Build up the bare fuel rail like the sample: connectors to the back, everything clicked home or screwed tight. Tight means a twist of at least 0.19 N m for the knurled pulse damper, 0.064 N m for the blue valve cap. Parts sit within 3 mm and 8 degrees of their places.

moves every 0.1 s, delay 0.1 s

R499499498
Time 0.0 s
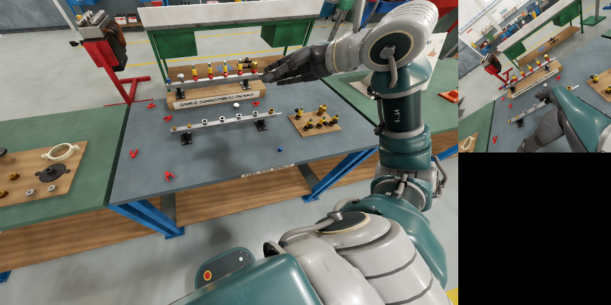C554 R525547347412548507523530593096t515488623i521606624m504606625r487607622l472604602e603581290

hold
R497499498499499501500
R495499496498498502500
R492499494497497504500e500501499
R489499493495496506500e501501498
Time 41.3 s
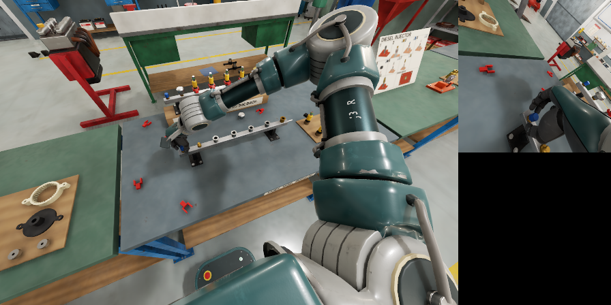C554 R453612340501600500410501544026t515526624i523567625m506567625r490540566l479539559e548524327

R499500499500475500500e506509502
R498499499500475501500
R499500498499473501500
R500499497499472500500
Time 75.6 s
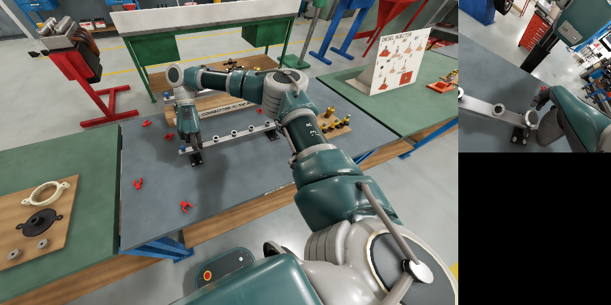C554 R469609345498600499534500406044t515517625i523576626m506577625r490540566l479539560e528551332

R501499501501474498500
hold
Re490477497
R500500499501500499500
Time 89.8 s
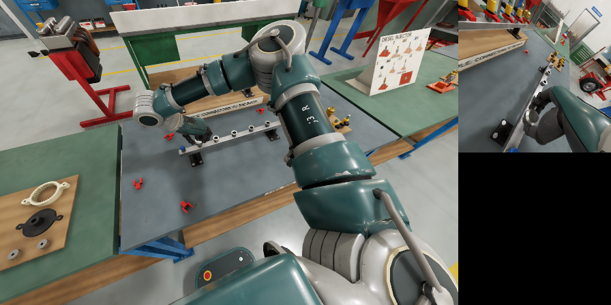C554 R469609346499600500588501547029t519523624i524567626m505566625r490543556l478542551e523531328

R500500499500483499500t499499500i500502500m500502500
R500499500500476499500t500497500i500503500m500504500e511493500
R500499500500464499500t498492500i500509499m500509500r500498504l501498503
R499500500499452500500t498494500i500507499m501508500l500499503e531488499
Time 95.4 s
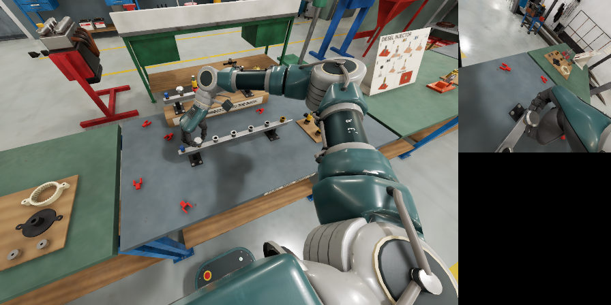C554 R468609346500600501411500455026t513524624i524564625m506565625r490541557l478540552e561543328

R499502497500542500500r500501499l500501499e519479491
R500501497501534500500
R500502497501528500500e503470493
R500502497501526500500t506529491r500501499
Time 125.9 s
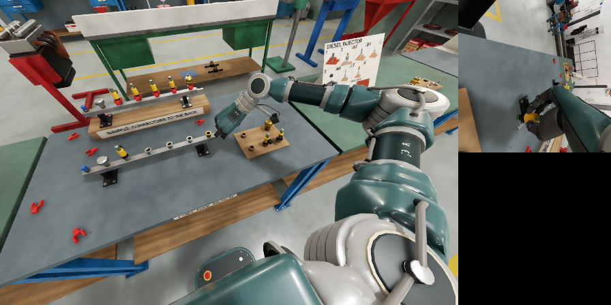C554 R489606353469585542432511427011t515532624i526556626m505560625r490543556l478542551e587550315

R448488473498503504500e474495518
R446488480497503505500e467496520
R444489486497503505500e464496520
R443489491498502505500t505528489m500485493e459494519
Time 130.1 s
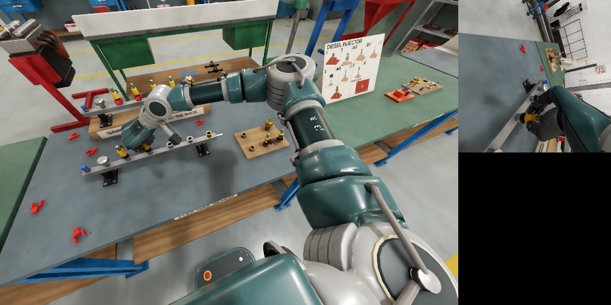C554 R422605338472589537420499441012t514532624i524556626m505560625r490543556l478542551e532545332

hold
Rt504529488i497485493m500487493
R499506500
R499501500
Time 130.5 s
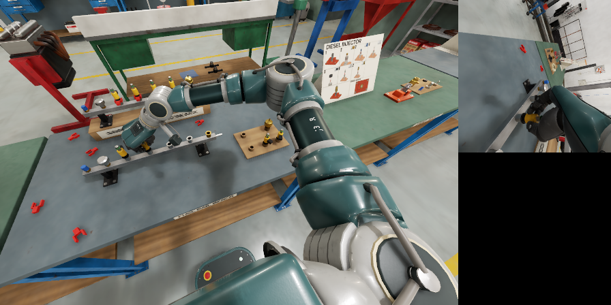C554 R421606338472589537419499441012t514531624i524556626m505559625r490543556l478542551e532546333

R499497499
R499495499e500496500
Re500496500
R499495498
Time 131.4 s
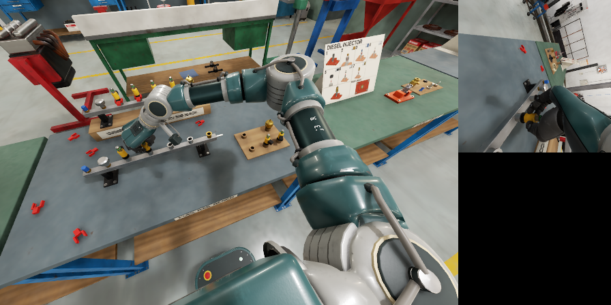C554 R422606337473589536420500440014t515530624i525557626m506560625r490543556l478542551e533545331

Rt500499500i500501500m500501500
R501496498t500499499i500502499m500502499
R501492497t500499500i500503500m500503500
R500483495499499499500t499493500i499511500m500508500r500500503l501498502
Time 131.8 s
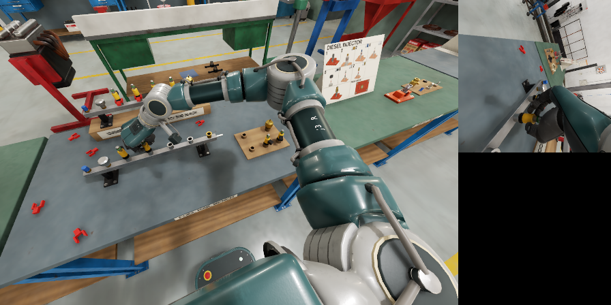C554 R422603337473589536420499440018t515527624i525560626m506562625r490543556l478542551e533544332

R496474493499497499500t500489500i499516500m500513501r500499504l501497503
R486470493498494497500t500486500i499518499m500517500r500497504l500498505
R476472492497491496500t500492500m501511500r500498505
R469481492496489495500r500499505l501500503e459503495
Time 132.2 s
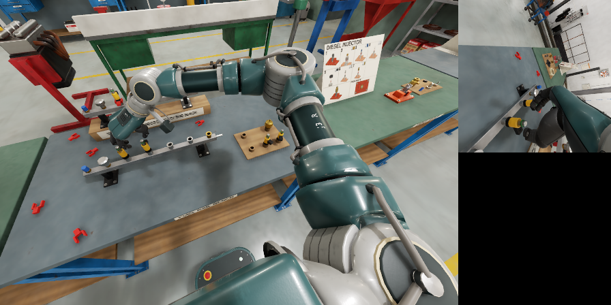C554 R417592335473591531425500434050t515514624i524579625m506579625r490540561l478539556e526542331

R468491493496488495500i500501500r500501503l501500502e458504492
R475500495497491497500r500500502
R485504496498495498500r500500502l500500502
R494504497
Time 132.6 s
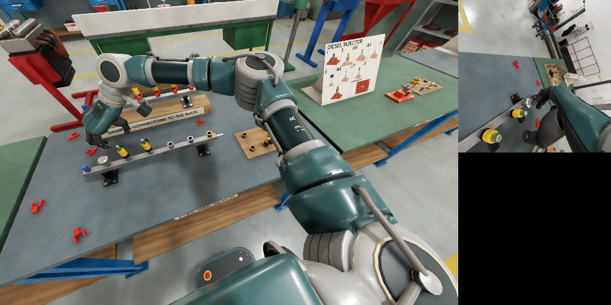C554 R407590332474594522434500424052t515513624i524580625m507580625r490540565l479539558e513543328

R498503498500499500500
hold
R500501499
hold
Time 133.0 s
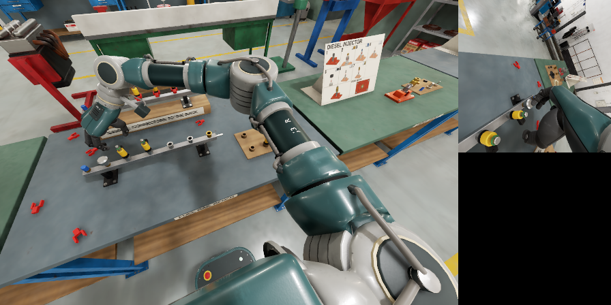C554 R406591332474594522435500424052t515513624i524580625m507580625r490540566l479539559e512544328

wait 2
R499505498t500505500i500495500m500495500
R498511496
R496519495t500505500i500495500m500495500
R495525494500501500500t500504500i500496500m500495500
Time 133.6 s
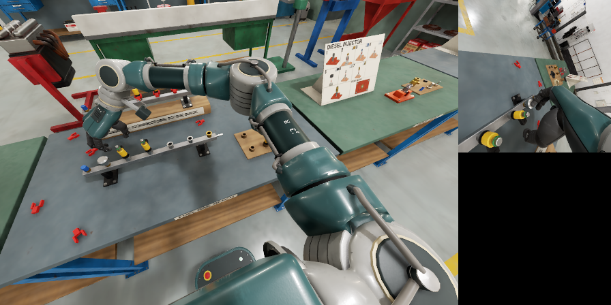C554 R406594332474594522435500424043t515517625i524576625m507576625r490540566l479539559e511547328

R496527496t500504500i500496500m500495500
R496524497t500504500i500496500m500495500e496511499
R497516499t500505500i500496500m500495500
R498509499t500505500i500496500m500495500
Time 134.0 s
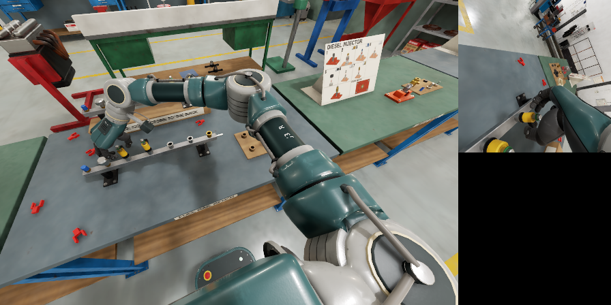C554 R404605331475594522434500424033t515522625i524571625m506569625r490540566l479539559e509551328

Rt500505500i500496500m500495500
R500501499501499501500t500505500i500496500m500495500
Rt500505500i500496500m500495500
R500499499500499500500t500505500i500496500m500495500
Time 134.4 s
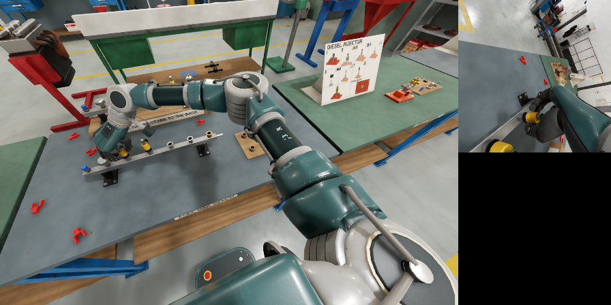C554 R404607331474594523435500424021t515528625i524565625m506563625r490540566l479539559e510552328

R500499499500498500500t500505500i500496500m500495500
Rt500500499i500496500m500500499
R500500498500499500500t500500499i500495500m500500499
Rt500510497i499497499m499494498
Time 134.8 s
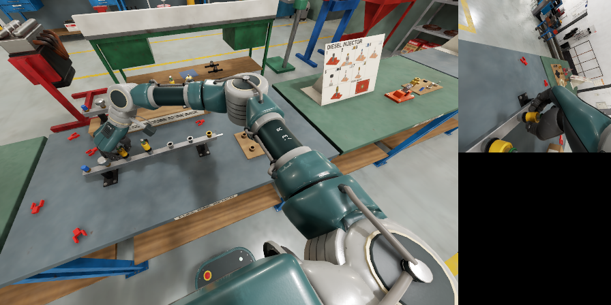C554 R404607331473594522437500423017t515530625i524562626m507561626r490540566l479539559e509553328

R500499499500499500500t502525492i498491496m499487495r500500497l500501498
Rt503533487i498488495m499484493l501500497
Rt503531488i498487495r500500497l501501497
Rr500500497l501501498
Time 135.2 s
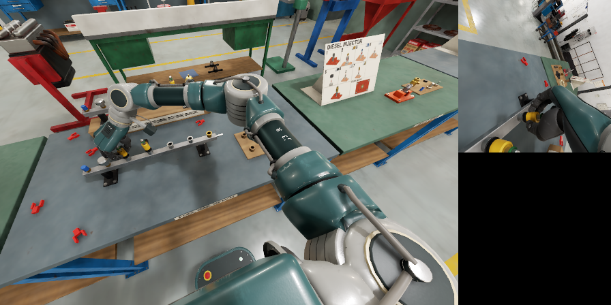C554 R404607331473594522437500422012t515533624i524560625m506560625r490540564l479539557e509553327

Rt503529488r500500497l500500498
Rr500500497l500500498
R499497498
R499495498r500500497l500501498
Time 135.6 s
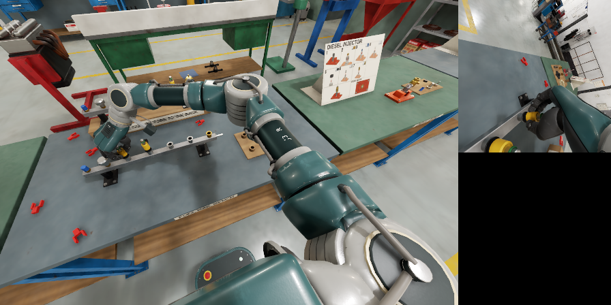C554 R404607331473594522437500422012t516533624i524561625m506560626r491540560l479540554e509553327

R499493498t503531486i498486494m499483491l500501498
R500490498t503535483i497484493m499482490r500501498l500501498
R500487498t504538480i497482492m499480489
R500482498t504539479i496482492m498479488r499501499l500501499
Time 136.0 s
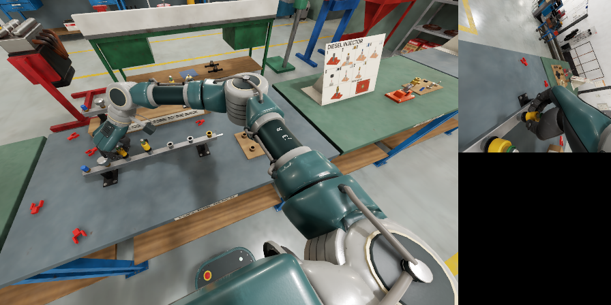C554 R404603331473594522437500422011t516534624i524560625m506560626r491541557l478541552e510551327

R501488498500501499500t503535483i497483494m499480490r499501499
R500490499500504499500t502528488i497486495m500484492
R500491498500507500500t501528488r500501499
R500494498500511500500r500502499
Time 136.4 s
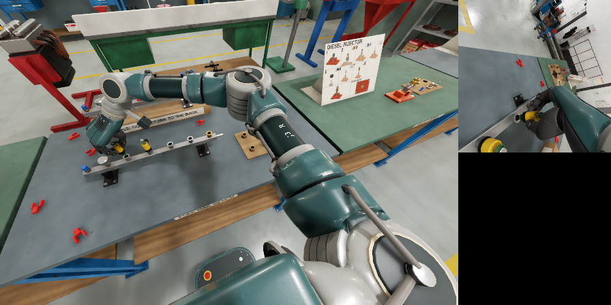C554 R404599331474594523433500426012t517533624i525561625m507560626r490542556l478542551e511548328

R501498498500514500500e504486501
R501499498500512500500
R501500498501509500500
hold
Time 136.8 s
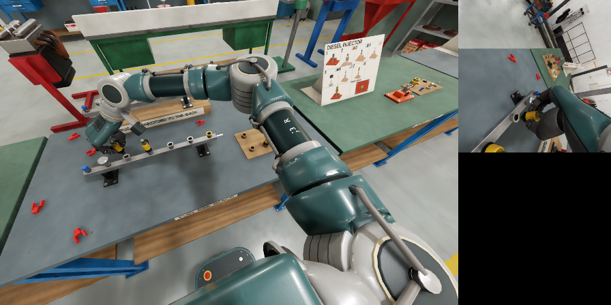C554 R404598331479594527421500438012t516533624i524561625m507560626r490543556l478542551e512543328

R500501498
R500501499500500500500
R500501499
hold
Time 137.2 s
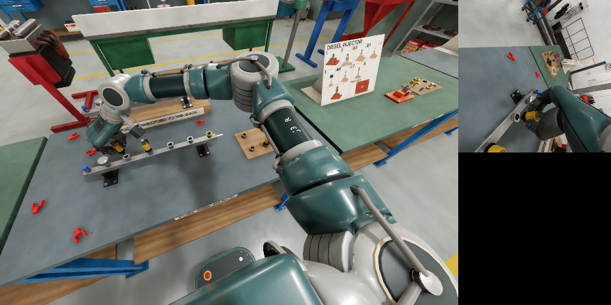C554 R405599331479594527421500439012t516533624i524561625m507560626r490543556l478542551e513543328

hold
R499502499499500499500
R497505499497500498500
R496509500497500498500
R497511500497500498500
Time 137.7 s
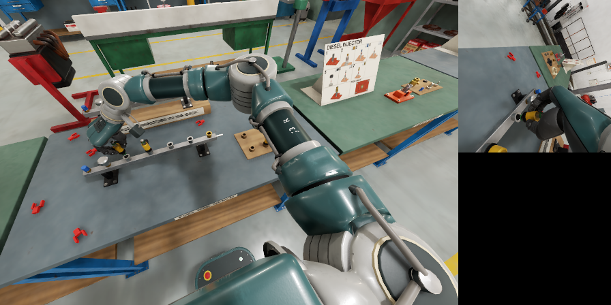C554 R404600331481595525421500439012t516533624i524561625m507560626r490543556l478542551e511545328

R499512499
R499512499
R500513499
R500512498
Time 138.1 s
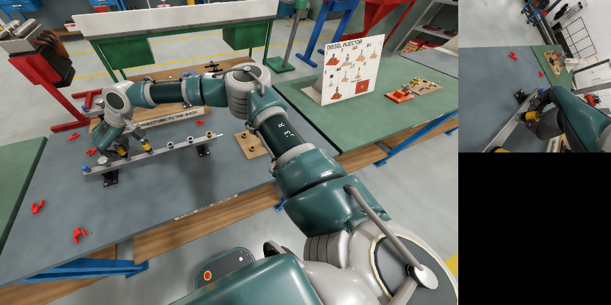C554 R403606331482596523421500439012t516533624i524561625m507560626r490543556l478542551e510549328

R500511498t500528488
R500512499t501532486i497484494m499483491
R499512499t503536483i497483493m498481490
R499510499t505540479i496482492m498480489
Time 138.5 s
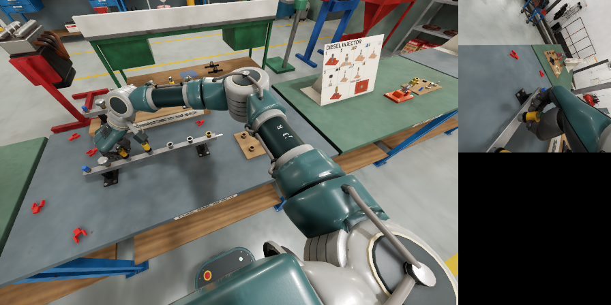C554 R403608332481595523421499439012t516533624i524560625m508559625r490543556l478542551e509550328

R500506499
R500501499i496483493
R498497500i498482492e500493499
R498494500e499493500
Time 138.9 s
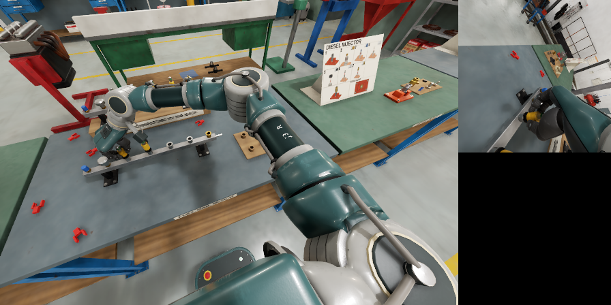C554 R403607331482596523421500439010t515533624i523560625m502558625r490543556l478542551e509548328

Re500497500
hold
hold
hold
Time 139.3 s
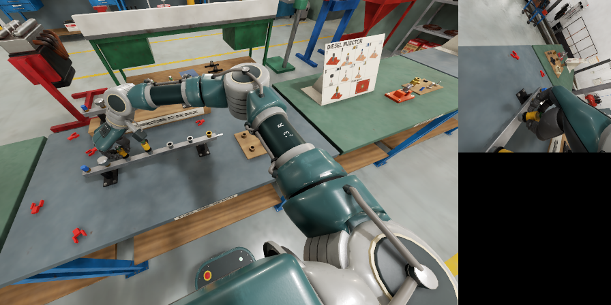C554 R404606331483596522421500439010t516533624i526559624m502557624r490543556l478542551e509547327

Rt503531486i496487495m503485492
R498496499t501511497i498495499m501495498
R499497499t500499500i501500500m499500500
R499497498t499499500i500501500m498501500
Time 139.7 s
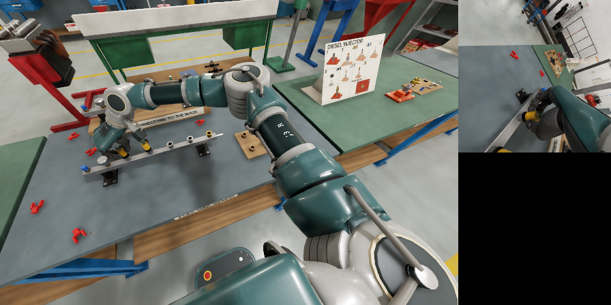C554 R404606331482596523421500439013t517532625i526560625m503558625r490543556l478542551e509547328

R500494498500500500500t499499499i500501499m499502499
R501489498t499499499i500502499m499502499
R506481497500503500500t499495499i500506500m499506500r500499501l500499501
R513475497500507500500t499490500i499512501m501512501r500499502l500500503
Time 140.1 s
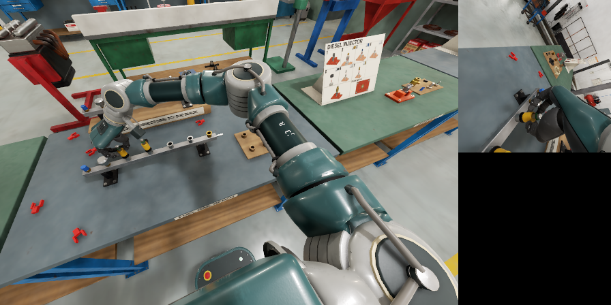C554 R405601331482596523420499440019t516529624i526564624m502561624r490543556l478542551e511544328

R525476501499514501500t499486501i499516501m502516501r500498506l500499504e529471504
R537482505498521502500t500488500i499513500m503514500r500499504l501497504
R547491508498526503500t500493500i499506500m502508499r500497504l501498504
R552499509498528504500i499502500m502504500r500498503l501499504
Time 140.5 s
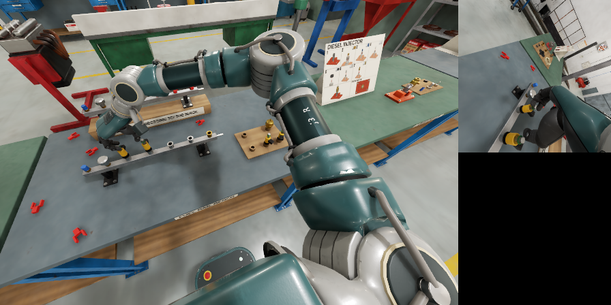C554 R419593333486596525406496465050t515514624i525580625m505579625r490540562l479539556e528530329

R551503508498528506500r500499503
R549504507497527507500m501500500e549495497
R549504507497528508500r500501502l500500501e554518500
R552505510497530509500
